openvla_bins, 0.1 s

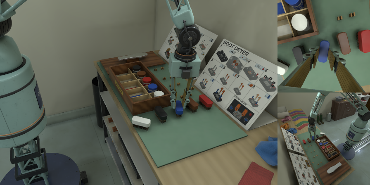R 191 50 1090, 0 83 56, 100 -1 2, 33. Base. Camera 1525, 0 -83 -56

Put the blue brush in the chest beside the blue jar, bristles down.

127 117 122 128 138 134 0 128 128 128
